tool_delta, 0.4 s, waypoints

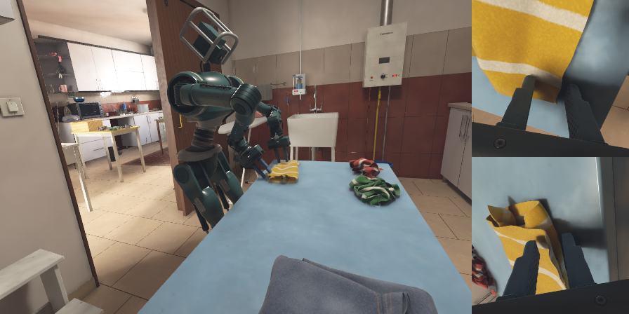R 109 344 987, 61 75 -27, -69 66 29, 26. L 226 354 1208, 19 98 -8, -89 21 39, 33. Base. Camera 1172, -2 25 97, 100 8 0

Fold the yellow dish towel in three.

R501501501500500500474 L500500502500500500467
